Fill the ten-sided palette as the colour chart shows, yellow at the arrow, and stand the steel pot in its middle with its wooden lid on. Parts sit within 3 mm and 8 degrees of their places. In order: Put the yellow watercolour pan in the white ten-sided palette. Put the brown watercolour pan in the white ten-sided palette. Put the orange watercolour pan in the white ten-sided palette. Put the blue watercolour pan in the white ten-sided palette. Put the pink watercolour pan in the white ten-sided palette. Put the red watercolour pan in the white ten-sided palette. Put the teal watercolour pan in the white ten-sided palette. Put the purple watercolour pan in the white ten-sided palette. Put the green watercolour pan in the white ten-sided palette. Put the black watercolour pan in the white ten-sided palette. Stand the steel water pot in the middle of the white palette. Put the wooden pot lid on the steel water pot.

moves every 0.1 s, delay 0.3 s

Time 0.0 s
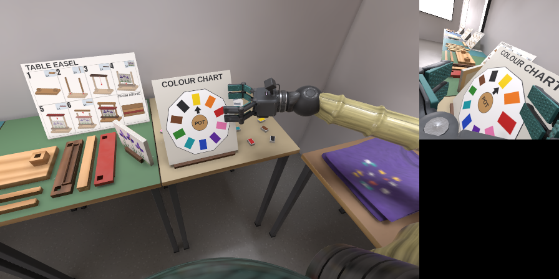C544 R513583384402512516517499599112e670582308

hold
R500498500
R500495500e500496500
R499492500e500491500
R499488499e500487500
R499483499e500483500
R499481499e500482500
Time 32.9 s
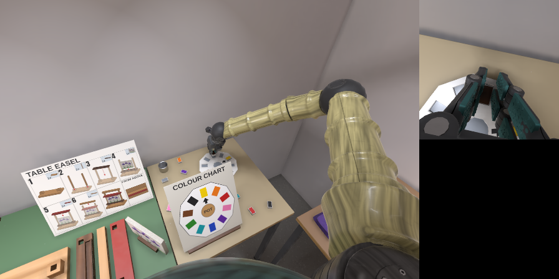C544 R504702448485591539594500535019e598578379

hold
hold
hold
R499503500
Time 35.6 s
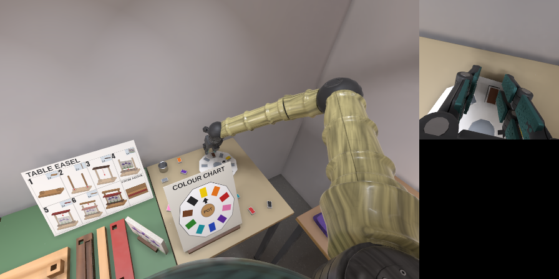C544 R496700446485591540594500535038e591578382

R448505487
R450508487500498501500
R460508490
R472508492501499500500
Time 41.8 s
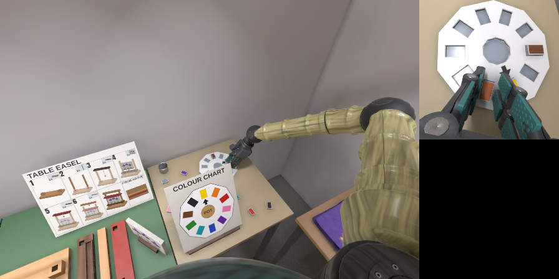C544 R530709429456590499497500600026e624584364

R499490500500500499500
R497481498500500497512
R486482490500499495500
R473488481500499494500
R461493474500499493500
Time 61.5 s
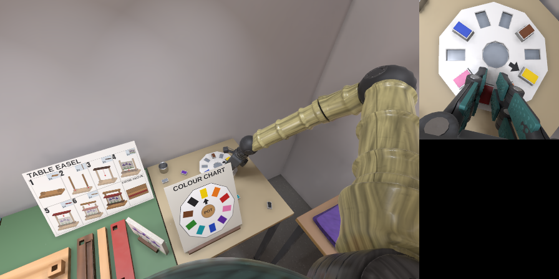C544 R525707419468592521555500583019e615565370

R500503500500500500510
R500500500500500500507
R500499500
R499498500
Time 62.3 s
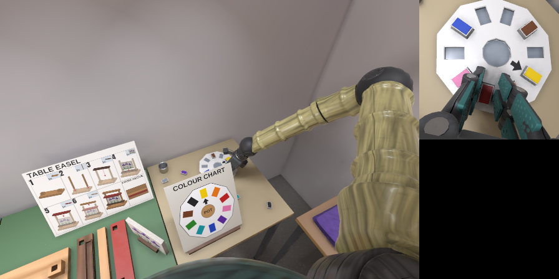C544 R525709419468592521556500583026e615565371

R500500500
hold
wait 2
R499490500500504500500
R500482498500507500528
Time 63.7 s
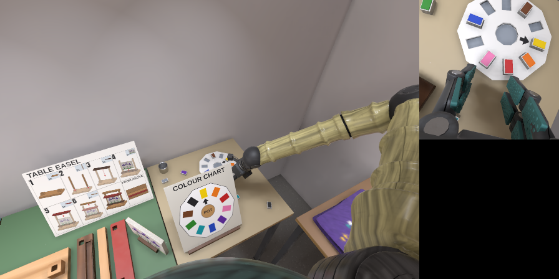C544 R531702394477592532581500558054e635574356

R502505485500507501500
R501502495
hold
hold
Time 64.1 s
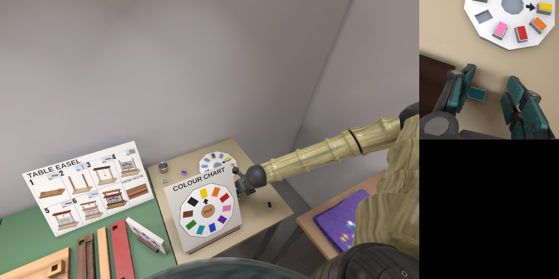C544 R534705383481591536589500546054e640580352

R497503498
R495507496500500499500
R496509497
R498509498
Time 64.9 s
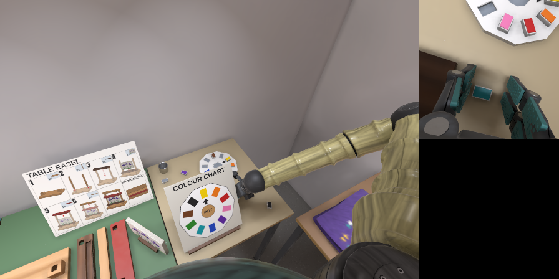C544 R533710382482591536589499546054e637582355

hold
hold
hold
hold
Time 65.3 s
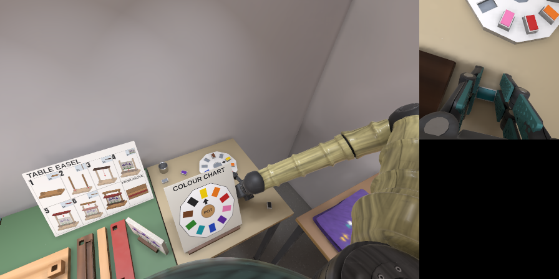C544 R533711382482591536589499546031e637583355

R500493500500502500490
R500486503500504500500
R501485514500505500500
R502489527500506500500
R501492540500507500500
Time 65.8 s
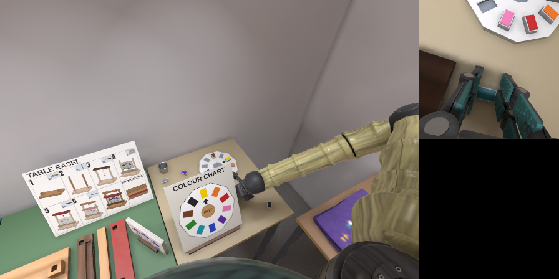C544 R533709382482591536590500545031e638582354

R500493546500508500500
R497494548500508499500
R493495547500507499500
R486496546500507500500e476499519
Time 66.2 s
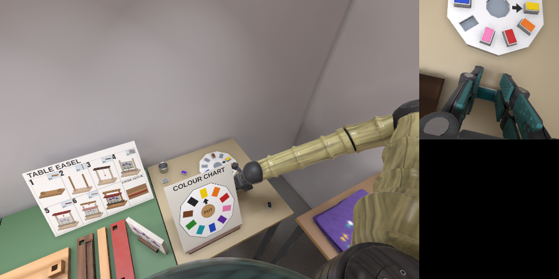C544 R534704395485591538593500536031e635578357

R479497542500508500500
R470497535501508500500
R462497528501507499500
R456498520501507499500
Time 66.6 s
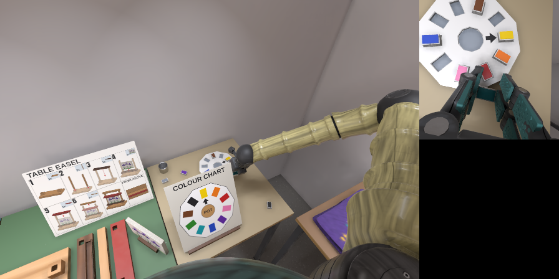C544 R530702416490592538597500525031e624577365

R453498514500507500500
R453501508500507500500
R455503505501507500500
R462504503501507500500
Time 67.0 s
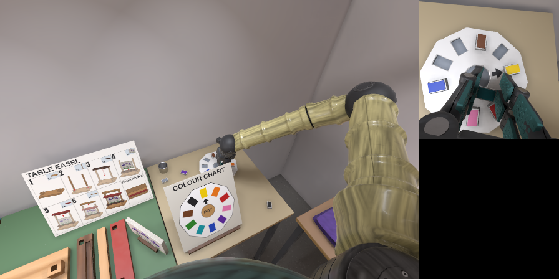C544 R510701428495592539599500513031e605577376

R472503502500506500500
R486502500
hold
hold
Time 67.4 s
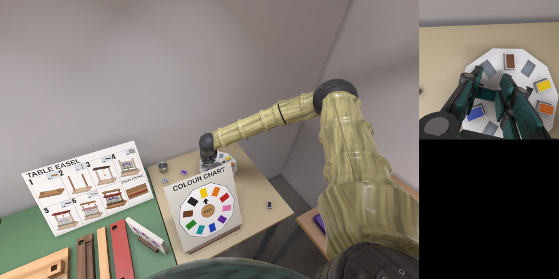C544 R495703429499592540600499503031e589580382

R500504500
R499509500
R499509499
R500507499
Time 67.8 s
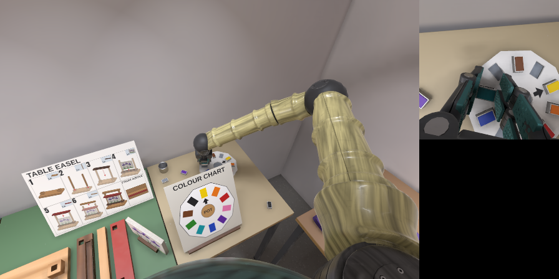C544 R493703430500592540600500502031e587581383

R500506499
R500505500
R499503500
R499502500500500500510
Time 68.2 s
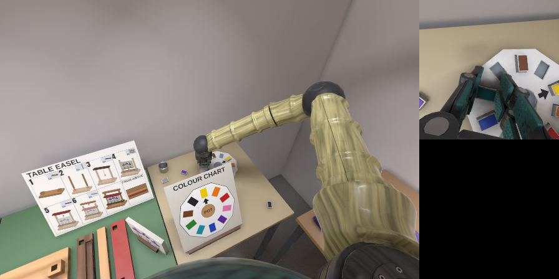C544 R493707430500592540600500502031e586583383

R499500500500500500507
R500498500
hold
R500498499
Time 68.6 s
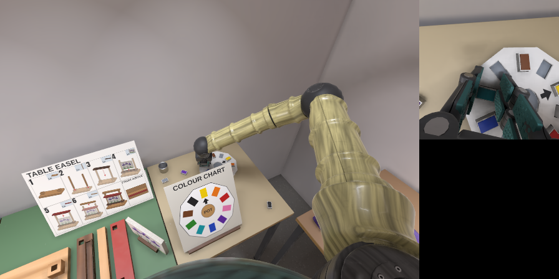C544 R493708430500592540600499502038e586583383

Re502503499
hold
hold
hold
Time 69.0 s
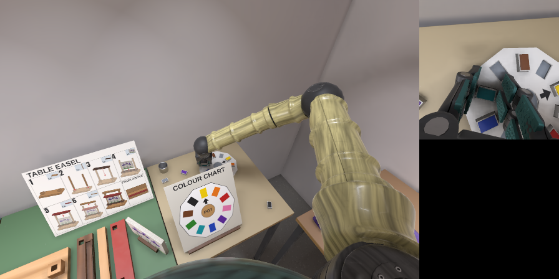C544 R493708430500592540600499502038e586584383

R500490500500502500500
R498482499500505500512
R489483496499509500500
R478490491499511500500
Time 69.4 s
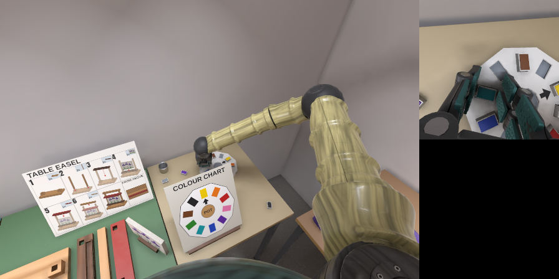C544 R493708429500592540600499502038e587584383

R467495487499512500500
R462498485498512500500
R461503484498512500500
R463507485499511500500
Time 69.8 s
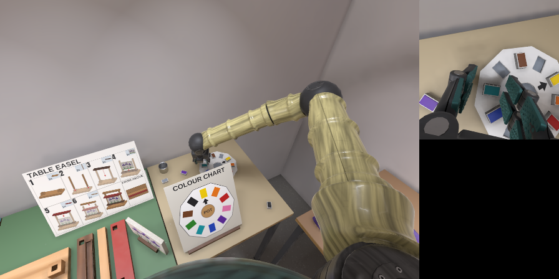C544 R486702427505592539599500488050e579583385

R470509487499510501500
R479508491499509501500
R490504495
R497501499
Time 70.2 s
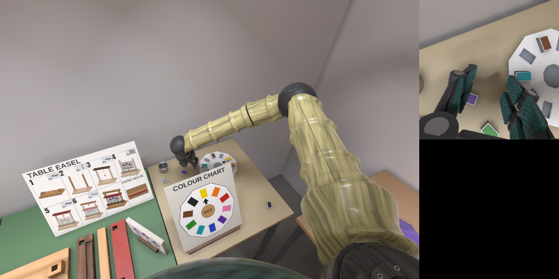C544 R469704420511593534595500469050e564587387

R500500500500500500500
hold
R499501499
R499506499
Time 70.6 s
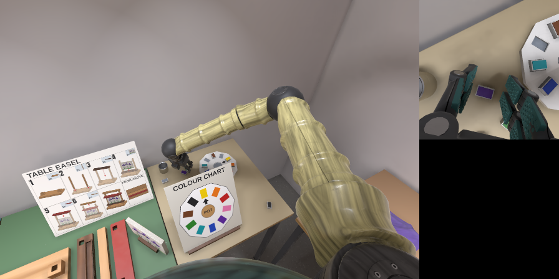C544 R466705419512593533594500465050e560588388

R500512499500501500500
R500512500
R500508500500500500476
R499503500
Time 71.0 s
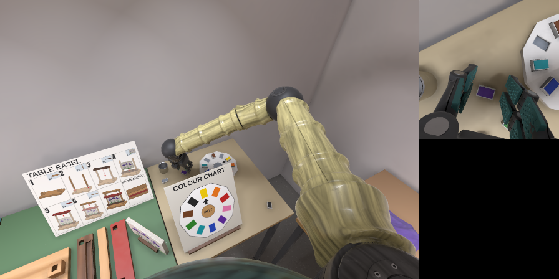C544 R466707419512593533594500465050e560590387

R499501499
hold
R500500500
hold
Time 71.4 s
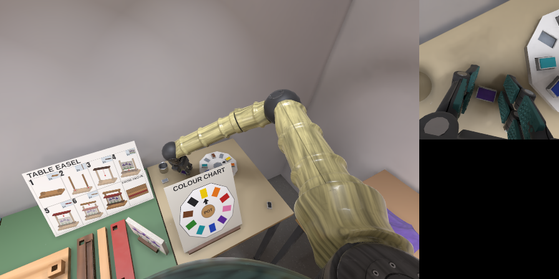C544 R466710419513593533593500464031e559591387

R500500500500500500491
hold
hold
R506491499500496500500
R512483498500491500500e523490499
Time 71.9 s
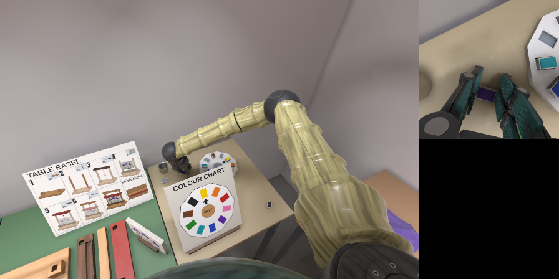C544 R466711419513594533593500464031e559591387

R515484498500487500500e527489498
R514491497500483500500e523489498
R513495498500481500500
R513495498500480500500
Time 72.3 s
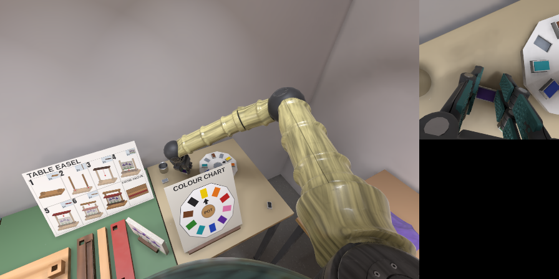C544 R470706418509593535597500476031e566588387

R514495497500480500500
R515495497500481500500
R515497497499481500500
R514497497499481500500
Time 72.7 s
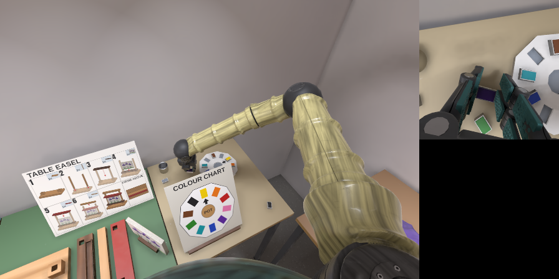C544 R476703417498593536600500505031e576583386

R514497497500481500500
R515498496500481500500
R516499496500480501500
R515498496499480501500
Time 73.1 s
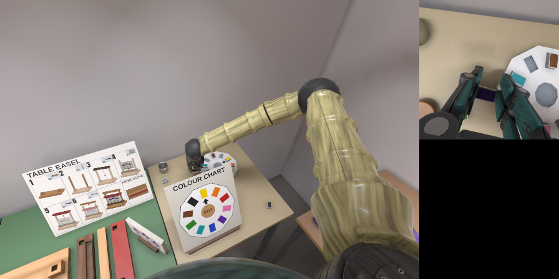C544 R482702416490593534595500530031e586578383

R515499496499481500500
R515499496500481500500
R515500495500481500500
R515500496500481500500e514492494
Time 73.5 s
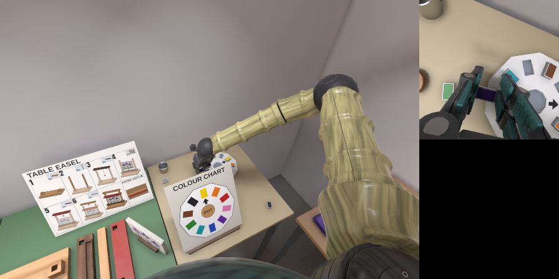C544 R489701415479593529580500560031e595574381

R516502496500481500500
R516503496500481500500
R515502496499480500500
R514502495499481499500
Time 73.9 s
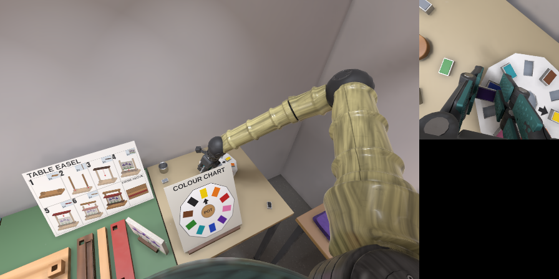C544 R495702413472593523563500578031e601570378

R512502496500483500500
R509502497500485500500
R504501499500491500500
R501500500
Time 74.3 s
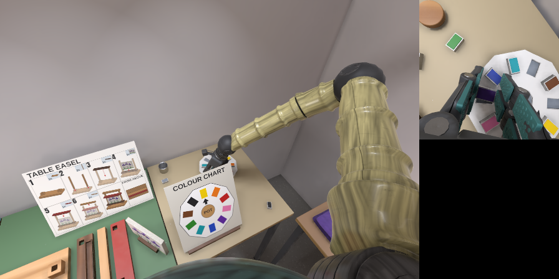C544 R503703411466593513535500594031e602564377

hold
hold
R499505499
R499510499
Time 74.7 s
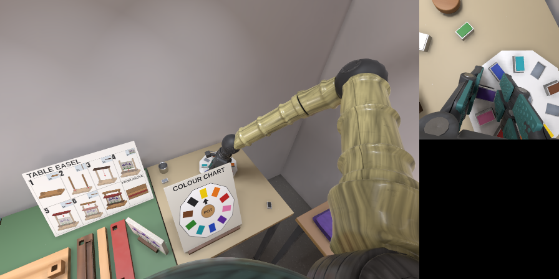C544 R504704411465593510528500596031e602563377

R500510499
R500507499
R500506499
R499505500
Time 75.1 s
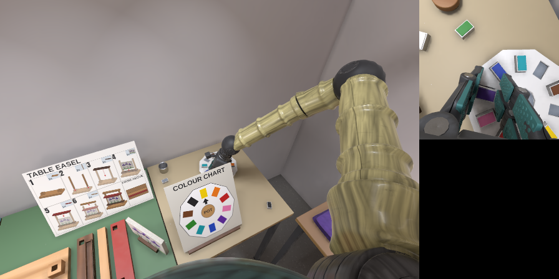C544 R504706411465593510528500596031e601565378

R499503500
R500502500500500500510
R500500500500500500507
R500498500
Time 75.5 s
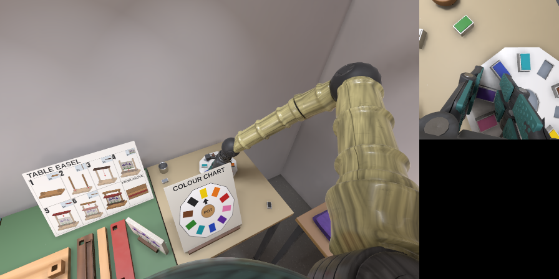C544 R504709411466593510528500596031e599566378

hold
hold
hold
hold
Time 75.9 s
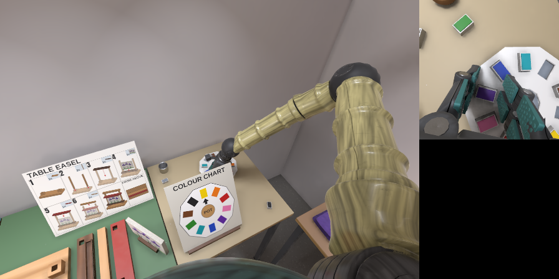C544 R504709411466593510528500596041e600566378

hold
hold
R500490500500504500500
R498482500500508500500e510495495
R487482496500511500500
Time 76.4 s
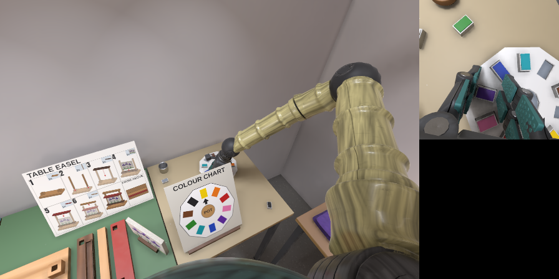C544 R504709411466593510528500596038e600566378

R475489492500514500500
R463494489500515500500
R458498487500515499500
R456502486500516500500
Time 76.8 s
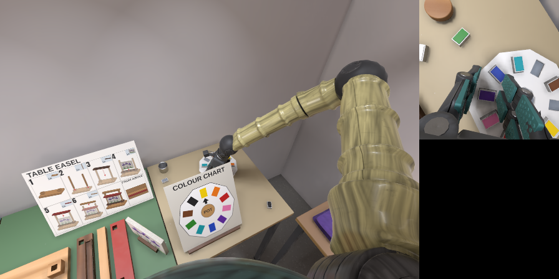C544 R497701409468593516545500589038e600565378

R458507487500516500500
R467509490501514500500
R476508493501512501500
R488505495500507501500
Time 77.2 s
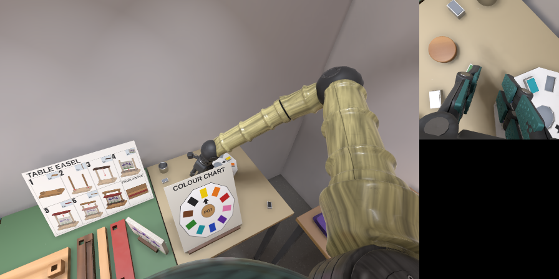C544 R478703403473594523565500576038e588572383

hold
hold
hold
R499507500
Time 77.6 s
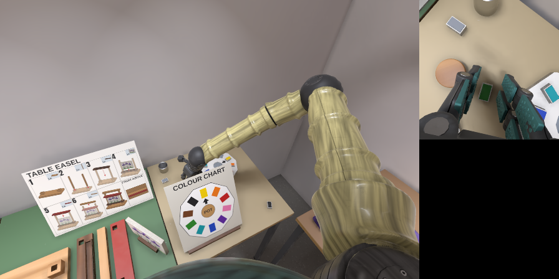C544 R474705402475593525571500570038e583577384

R499513500
R500512500
R500507500501501500476
R500504499e502507499
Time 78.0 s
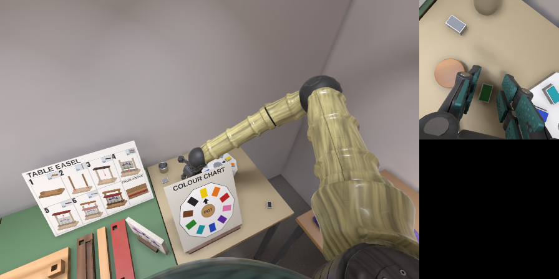C544 R474708402475593525571500571038e582579384

R500502499500500500500
R500501500
hold
hold
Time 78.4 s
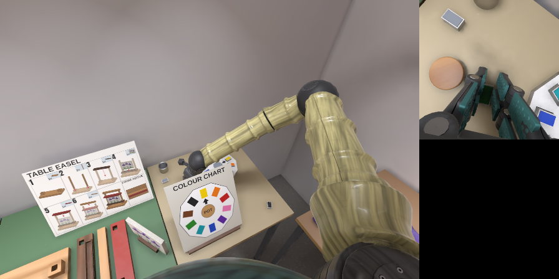C544 R474711402475593526572500570019e582582384

R499501500500500500490
hold
hold
hold
R503492505500498500500
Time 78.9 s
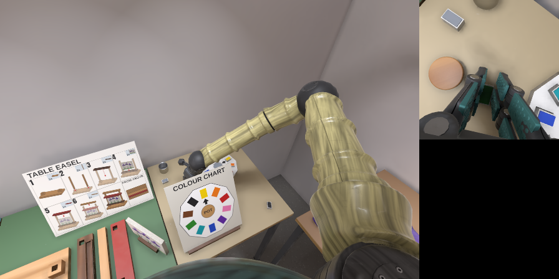C544 R474711402475593526572500570019e582582384

R506483513500497500500
R508481528500496500500
R511485540500494499500
R514489549500494500500e503482499
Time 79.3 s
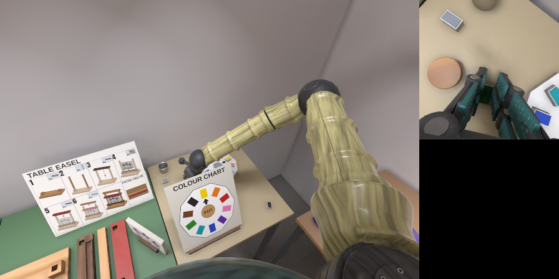C544 R475707405474593526570500572019e584579384

R519493550500494500500e506487498
R527497548500494500500
R531500544500494500500
R527504533500494500500
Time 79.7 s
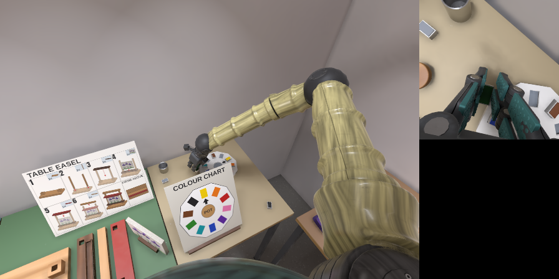C544 R483702427472593522562500578019e585571383

R519505523501495500500
R510503511
R504501503
hold
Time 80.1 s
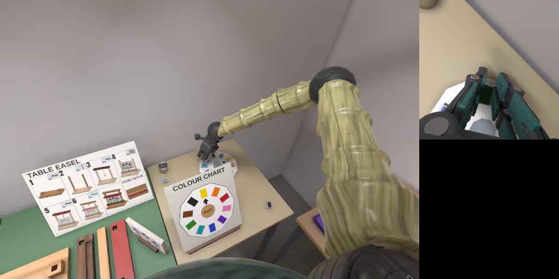C544 R493703439470593520556500583019e589571382

R499499499
hold
hold
R499504499
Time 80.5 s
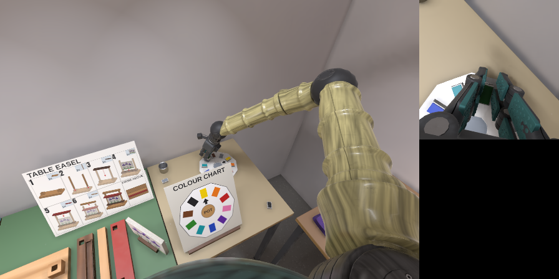C544 R494704440470593521556500583019e590572382

R499509499
R499509499
R500507500
R500505500
R500505499
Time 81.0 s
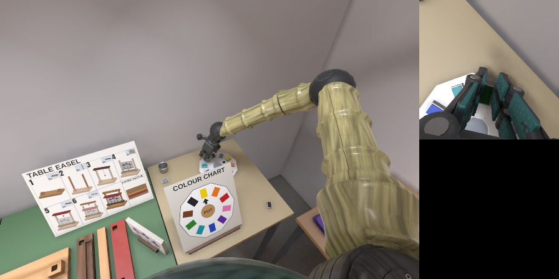C544 R494707440470593521556500583019e588573383

hold
R499503499500499500510
R499500500500499500507
R499498500
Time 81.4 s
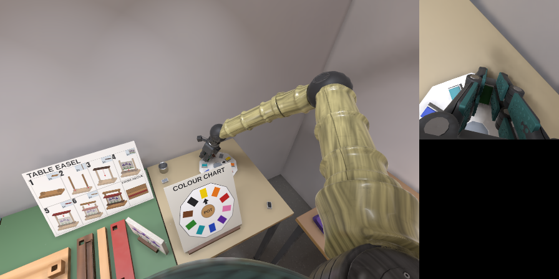C544 R494709440470593521556500583019e588574383

hold
hold
hold
hold
